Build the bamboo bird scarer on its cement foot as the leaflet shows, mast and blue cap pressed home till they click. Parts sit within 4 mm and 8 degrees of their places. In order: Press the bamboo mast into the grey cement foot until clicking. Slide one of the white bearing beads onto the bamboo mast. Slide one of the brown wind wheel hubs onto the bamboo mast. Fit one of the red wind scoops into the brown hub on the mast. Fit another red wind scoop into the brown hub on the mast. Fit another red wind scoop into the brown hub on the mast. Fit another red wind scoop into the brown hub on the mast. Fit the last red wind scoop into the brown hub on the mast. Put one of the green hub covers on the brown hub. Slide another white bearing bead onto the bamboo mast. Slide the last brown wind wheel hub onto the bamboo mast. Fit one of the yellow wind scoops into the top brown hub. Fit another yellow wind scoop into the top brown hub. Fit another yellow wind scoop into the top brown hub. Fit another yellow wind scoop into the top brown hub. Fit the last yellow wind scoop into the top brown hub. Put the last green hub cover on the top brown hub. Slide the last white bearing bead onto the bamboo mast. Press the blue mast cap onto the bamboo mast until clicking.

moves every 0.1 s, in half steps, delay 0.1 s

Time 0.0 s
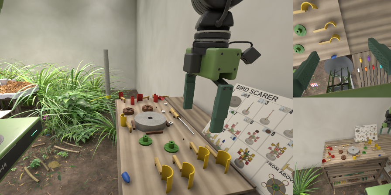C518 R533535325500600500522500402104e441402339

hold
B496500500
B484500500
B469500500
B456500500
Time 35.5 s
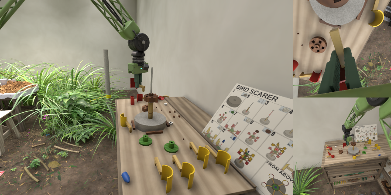C518 R494553447500600501432501427011e415418402

R521502460497496499500
R509508483
hold
hold
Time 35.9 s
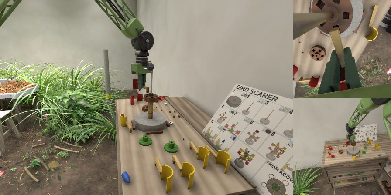C518 R496553441500600500433500426011e416418399

hold
R502510499501500502500
R502520499
R501526502
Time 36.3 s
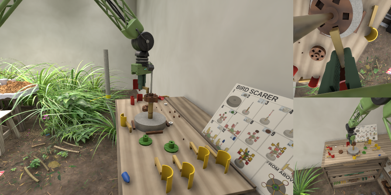C518 R497556441500600500433500426011e418419399

R498522501
R500520500
R502518499
R500512500
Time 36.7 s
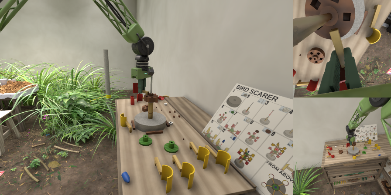C518 R497560441500600500433500426011e420421400

hold
hold
hold
R500500500500500500515
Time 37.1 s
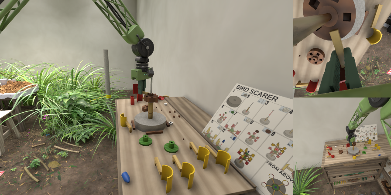C518 R496561441500600500433500426011e420421400

hold
hold
hold
R500498500
R500478500
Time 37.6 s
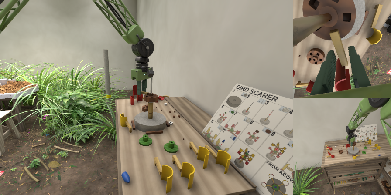C518 R496561441500600500433500426026e420421400

R501454502500498500500
R500424516500492500500
R502408536500482500500
R502426571500466500500
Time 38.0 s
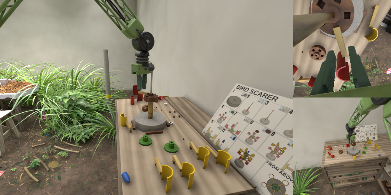C518 R497549443500600500436500423026e414416399

R504458602500450500500
R504494623500442500500
R503516624500440500500
R503534621500440500500
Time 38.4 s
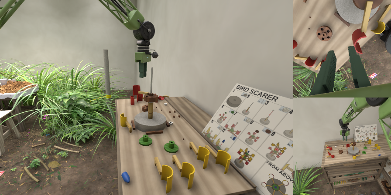C518 R497541465500600500469500405026e414422412

R504546618502442499500
R504556614502446499500
R504564609502448499500
R503574605500448500500
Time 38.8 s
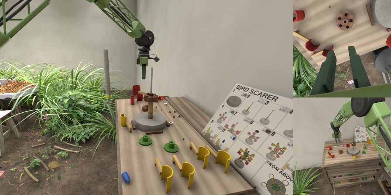C518 R498551490500600500510500401026e419435429

R502576598500450500500
R504582597502454499500
R503584593502456499500
R504582586502458499500
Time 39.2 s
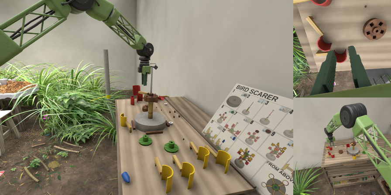C518 R499568511500600500545500411026e424453444

R502578575502462499500
R502562552502474499500
R500544528500486500500
R501522509
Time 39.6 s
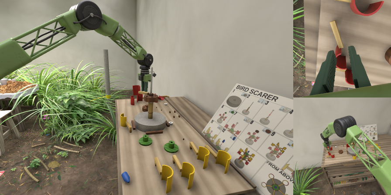C518 R499583525500600500565500424026e427466454

R500508504
hold
hold
R500514500
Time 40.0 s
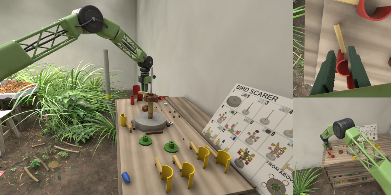C518 R499585526500600500566500425026e427467454

R501530497
R501544497
R500544500
R500538500
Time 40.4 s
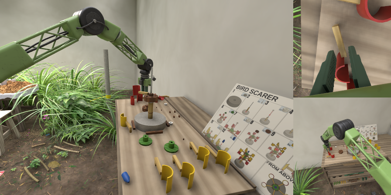C518 R499592526500600500566500425026e429471456

R500530500
R500516500
hold
hold
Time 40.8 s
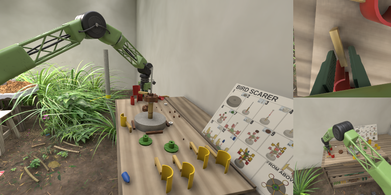C518 R499597526500600500566500425026e430473457

R500500500502500499474
hold
R499500498500500500500
hold
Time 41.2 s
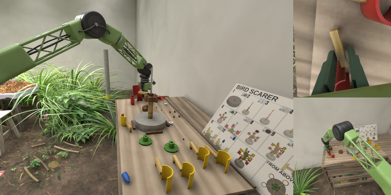C518 R499597526500600500566500425012e430473456

R500500500
hold
hold
hold
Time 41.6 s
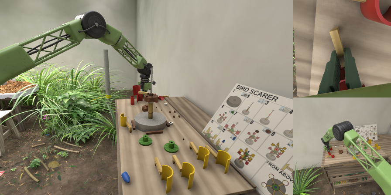C518 R499597526500600500566500425011e430473456

R500478500
R499454498
R495422487
R488404472500502500500
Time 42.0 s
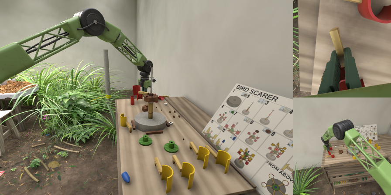C518 R499591525500600500566500425011e429470455

R480396449
R475402434500504500500
R471414419498504501500
R466422411498504501500
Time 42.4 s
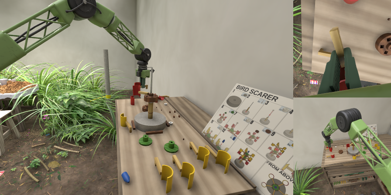C518 R494567511501600501564500423011e420447442

R463430406498506501500
R463434401498506501500
R469440395498506501500
R474446392
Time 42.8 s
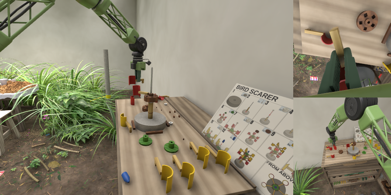C518 R486553490501600500561500421011e412428427

R483452387499506503500
R491458385500506500500
R500466382500506500500
R508472382498506501500
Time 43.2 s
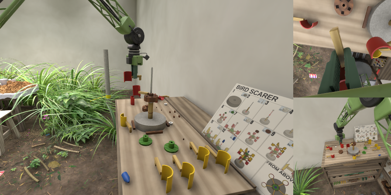C518 R484544466501600501558500418011e406415410

R521482381498506501500
R527490380498506501500
R532498380500506500500
R533510386500506500500
